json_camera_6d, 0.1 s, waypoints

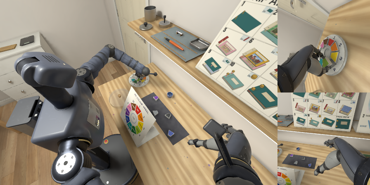R 210 127 373, -11 10 99, 94 -32 14, 96, tips 15 -12 123, 21 106 124, 4 106 125, -13 107 122, -28 104 102. L 5 -123 1200, -27 62 74, 8 78 -62, 17, tips 15 -25 124, 15 -70 125, 6 -45 63, -10 -44 56, -22 -42 51. Camera 915, -10 -62 -78
{"right": {"position": [0.210, 0.127, 0.373], "rotation": [-0.334, -0.941, 0.055, 0.936, -0.324, 0.140], "gripper": 0.096, "thumb": [0.015, -0.012, 0.123], "index": [0.021, 0.106, 0.124], "middle": [0.004, 0.106, 0.125], "ring": [-0.013, 0.107, 0.122], "little": [-0.028, 0.104, 0.102]}, "left": {"position": [0.005, -0.123, 1.200], "rotation": [0.959, 0.106, 0.263, 0.084, 0.779, -0.621], "gripper": 0.017, "thumb": [0.015, -0.025, 0.124], "index": [0.015, -0.070, 0.125], "middle": [0.006, -0.045, 0.063], "ring": [-0.010, -0.044, 0.056], "little": [-0.022, -0.042, 0.051]}}

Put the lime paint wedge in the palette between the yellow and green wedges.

{"right": {"position": [0.209, 0.126, 0.373], "rotation": [-0.334, -0.941, 0.049, 0.935, -0.325, 0.142], "gripper": 0.096, "thumb": [0.015, -0.012, 0.123], "index": [0.021, 0.106, 0.124], "middle": [0.004, 0.106, 0.125], "ring": [-0.013, 0.107, 0.122], "little": [-0.028, 0.104, 0.102]}, "left": {"position": [0.006, -0.119, 1.205], "rotation": [0.957, 0.097, 0.273, 0.099, 0.774, -0.625], "gripper": 0.003, "thumb": [0.015, -0.037, 0.122], "index": [0.016, -0.058, 0.122], "middle": [0.006, -0.045, 0.063], "ring": [-0.010, -0.044, 0.055], "little": [-0.021, -0.041, 0.051]}}
